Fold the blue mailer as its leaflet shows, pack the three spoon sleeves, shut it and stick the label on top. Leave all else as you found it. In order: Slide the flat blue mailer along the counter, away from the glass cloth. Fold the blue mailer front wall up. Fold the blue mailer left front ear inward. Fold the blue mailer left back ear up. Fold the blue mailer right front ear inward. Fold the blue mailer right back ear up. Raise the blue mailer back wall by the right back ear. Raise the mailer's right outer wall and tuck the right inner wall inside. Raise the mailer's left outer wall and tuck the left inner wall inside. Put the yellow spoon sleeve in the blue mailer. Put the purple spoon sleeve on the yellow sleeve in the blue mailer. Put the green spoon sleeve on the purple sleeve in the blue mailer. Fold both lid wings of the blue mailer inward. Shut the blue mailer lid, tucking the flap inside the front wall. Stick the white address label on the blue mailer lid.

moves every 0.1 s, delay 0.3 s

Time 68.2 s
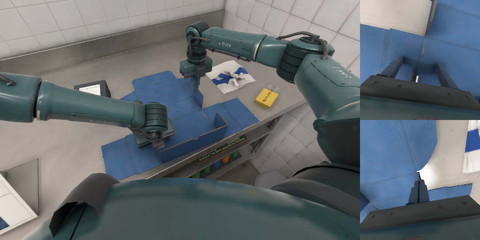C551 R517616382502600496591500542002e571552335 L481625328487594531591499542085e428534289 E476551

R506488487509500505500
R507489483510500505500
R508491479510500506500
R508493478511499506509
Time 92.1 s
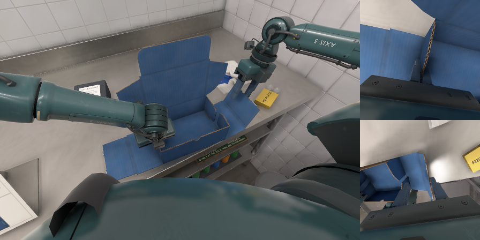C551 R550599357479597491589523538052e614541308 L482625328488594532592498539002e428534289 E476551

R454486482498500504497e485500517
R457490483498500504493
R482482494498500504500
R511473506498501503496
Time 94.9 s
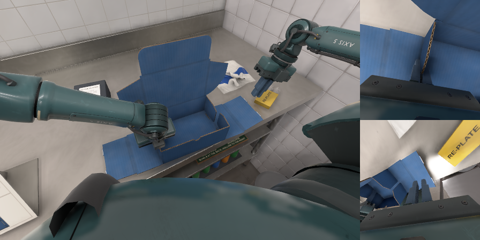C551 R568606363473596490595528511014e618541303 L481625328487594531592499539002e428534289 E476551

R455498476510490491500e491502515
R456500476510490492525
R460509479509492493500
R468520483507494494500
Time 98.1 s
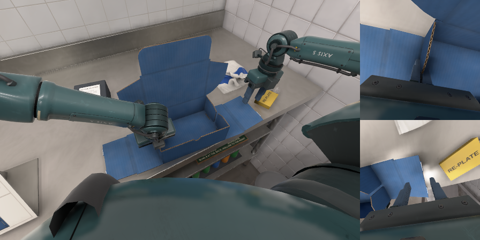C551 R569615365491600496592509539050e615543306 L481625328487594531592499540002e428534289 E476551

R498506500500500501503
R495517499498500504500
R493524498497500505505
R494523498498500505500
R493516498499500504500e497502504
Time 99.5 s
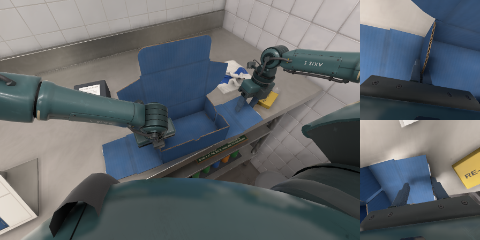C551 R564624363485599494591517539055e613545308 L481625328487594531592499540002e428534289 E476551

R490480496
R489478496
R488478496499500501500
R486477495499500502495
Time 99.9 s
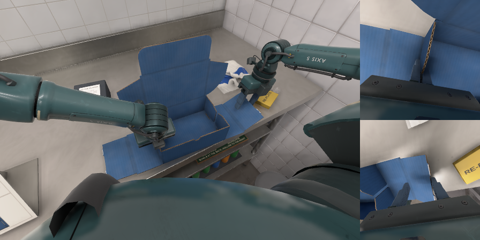C551 R562617362484599494591517539055e614543307 L481625328487594531592499539002e428534289 E476551

R481472493498500503500
R477467491498500504500
R471467489498500505500
R466471487498500505500
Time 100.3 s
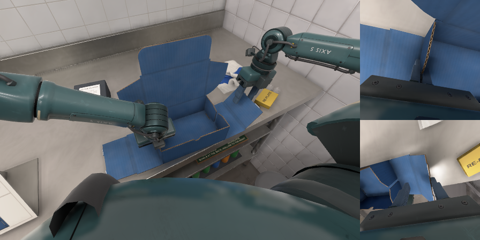C551 R557607360483598493590519539050e614542307 L481625328487594531592499540002e428534289 E476551

R461477485498499505500
R458481484498499505500
R455487483498500505500
R457490484498500504495e487499515
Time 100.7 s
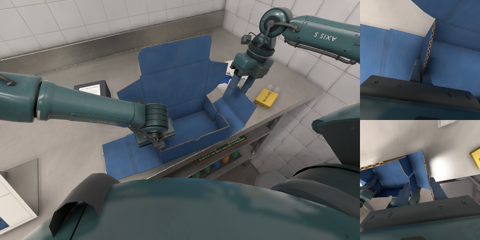C551 R544594355477597490589525538050e612541310 L481625328487594531592499540002e428534289 E476551

R481482493498500504500
R511473505498501503493
R530482512497506501500
R534498512496511499497
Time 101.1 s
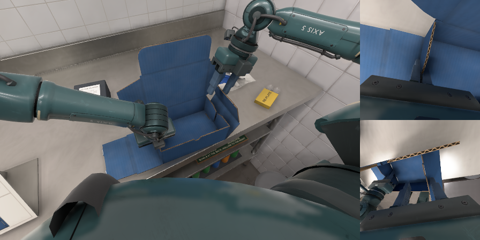C551 R527588347471595487587532538045e608540315 L482625328487594531592499540002e429534289 E476551

R535508512495514498500
R536509512495514498497
R536509512495514498500
R536510513496513498487
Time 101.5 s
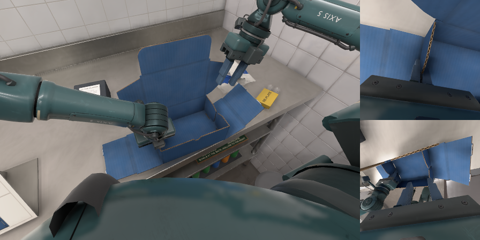C551 R538582351469594487590534527038e613539309 L482625328487594531592499540002e428534289 E476551

R537514516497508499500
R540519520499503500484
R540527521
R537533520500500500487
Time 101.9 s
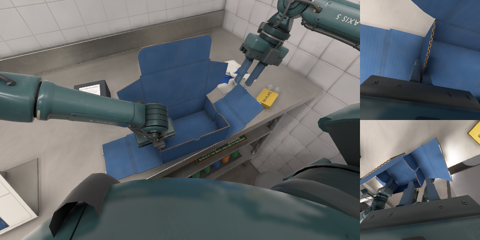C551 R551586355469594487594533509026e616538305 L481625328487594531592499540002e428534289 E476551

R531539517
R525540514
R514526508
R505510503
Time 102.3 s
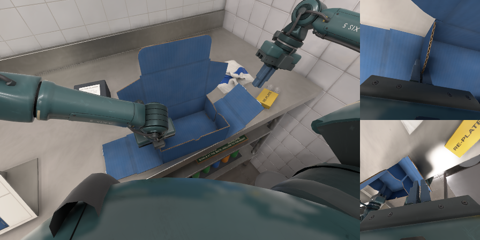C551 R568596363468594486594533506001e617539303 L481625328487594531592499540002e428534289 E476551

hold
hold
hold
R503517503
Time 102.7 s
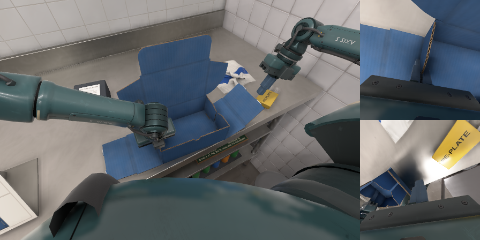C551 R575606367468594486594533506000e616541304 L482625328487594531592499540002e428534289 E476551

R503530503
R489525497
R472506489500501500510
R461487484497503503506
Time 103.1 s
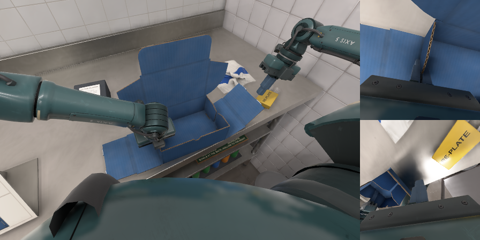C551 R575611367469594486594532506000e616543305 L482625328487594531592499540002e428534289 E476551

R459474482495505507505
R458467482493505510500
R459467482493505510510
R463475484495503507500
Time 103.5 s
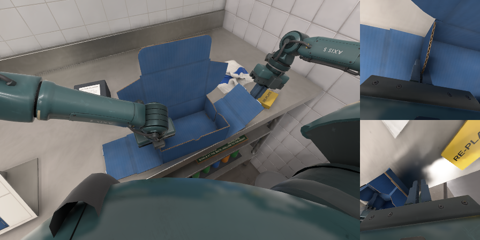C551 R564611362465593485594535502003e616542305 L482625328487594531592499540002e428534289 E476551

R468485485498501503515
R468494485e497497506
R469498485500499500512
R476501490503493501500
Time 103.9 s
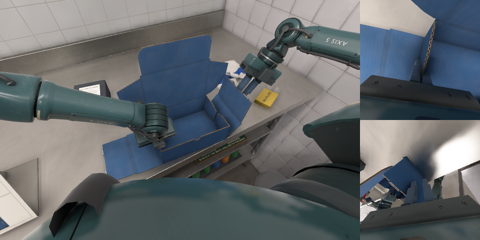C551 R549600355455587481589545494016e616541304 L482625328487594531592499540002e428534289 E476551

R485503495506487503507
R490504498508484504500
R491504499509483504507
R491504499509483503500
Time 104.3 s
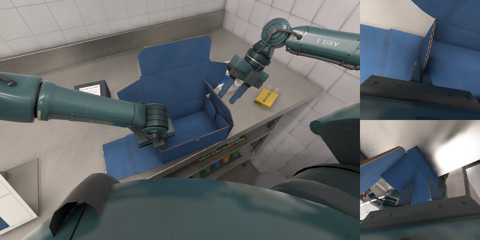C551 R537598349455587481589546501041e615541307 L482625328487594531592499540002e429534289 E476551

R491505499509484502513
R491512498508490494500
R491520498507496487500
R493524499505500487497
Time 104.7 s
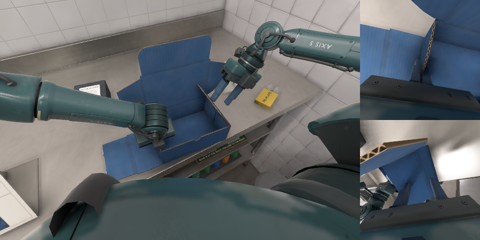C551 R533599348455587481583549528055e613542309 L481625328487594531592499540002e428534289 E476551

R496524500504500491490
R499522501503500493500
R500520501502500493491
R502517502502500493500
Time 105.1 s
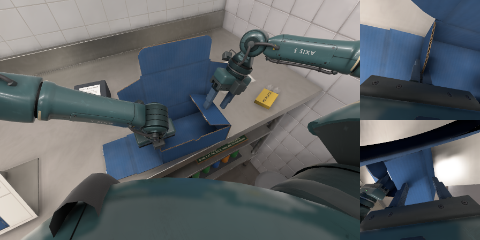C551 R530607347468594486586534537057e609545313 L482625328487594531592499540002e429534289 E476551

R503515502503500493491
R504513502503500493500
R503514502503501492500
R501514503506501492500
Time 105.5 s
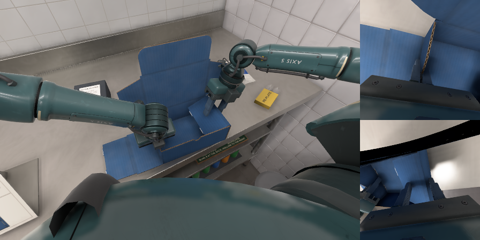C551 R530613347476597490589526538045e607546315 L482625328487594531592499540002e429534289 E476551

R498512504509501492500
R497511505511501492500
R497511506511501492503
R498512507513501495500
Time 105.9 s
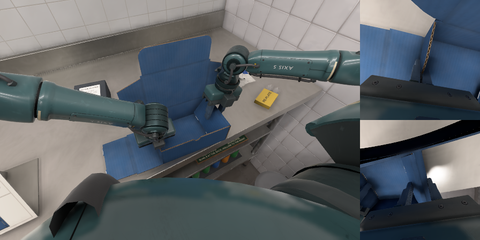C551 R531617348486599496591514539037e604548317 L482625328487594531592499540002e429534289 E476551

R498513508514500499490
R500512508515500502500
R502508508514499503490
R502508504508500504490
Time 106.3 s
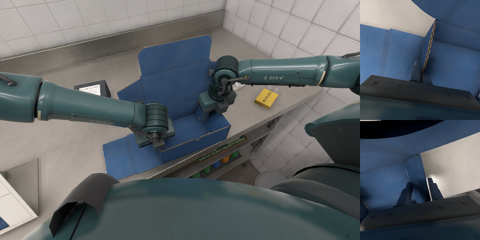C551 R529621349496599513592499539040e602550319 L482625328487594531592499540002e429534289 E476551

R503508503502501505490
R503509502499501505490
R504509502499501505490
R503509502498501506491
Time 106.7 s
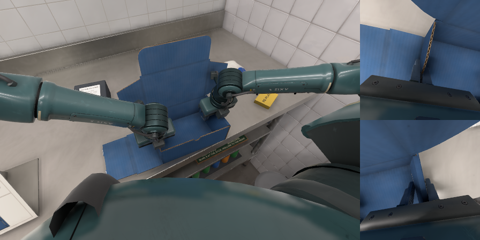C551 R530623352489595528591499540023e606550316 L481626329487594531592499540002e428535289 E476551

R502509501498501504492
R502509501501501498494
R502509501502501494494
R502509501502501495495
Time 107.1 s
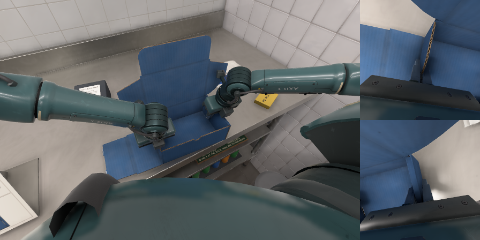C551 R531623353482595526591507540012e608549314 L481625329487594531592499540002e428535289 E476551

R501509501500501497495
R501509501500501499500
hold
hold
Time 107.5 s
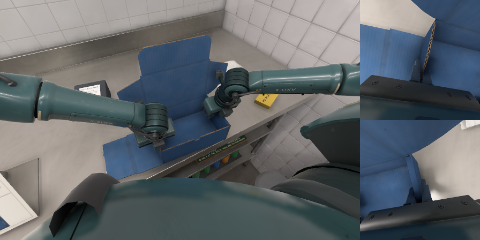C551 R531623353487595529592500540009e607549315 L481625329487594531592499540002e428535289 E476551

hold
R502513501500501499508
R503518501
R503523501
R503526501500501499508
R503528501e494506504
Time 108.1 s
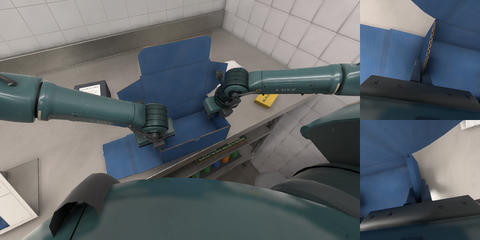C551 R531623353487595529592500540009e607550315 L481625329487594531592499540002e429535290 E476551

R503525501499502499500
hold
R503521501
hold
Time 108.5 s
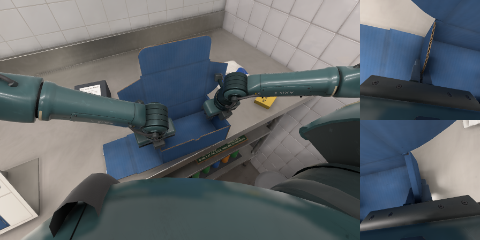C551 R531626353487595530591500541010e607550315 L482626329487594531592499540002e429535290 E476551

hold
R503521501498502499510
R503520501498502499504
R503519502500501499500
R502518503
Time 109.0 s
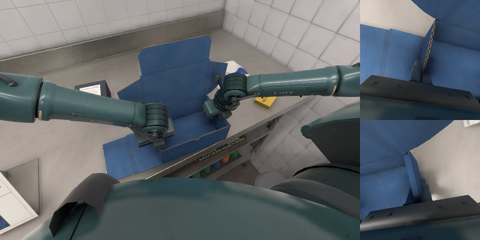C551 R531626353487595529592500540016e606550316 L482625329487594531592499540002e429535290 E476551

hold
hold
hold
hold
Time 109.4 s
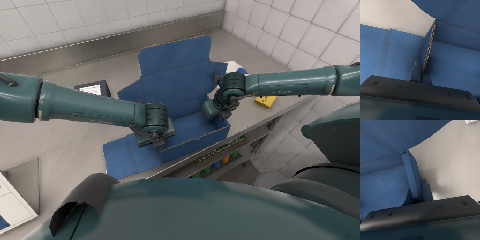C551 R531626353488596527592500540013e606550316 L482625329487594531592499540002e429535290 E476551

R501512502502501500486 L500505501500500501514
R500507501 L500501501500500501527
R500506501502500501500 L499496502
L496490502500500501528
L497486503499500500500
L498487503498500499524
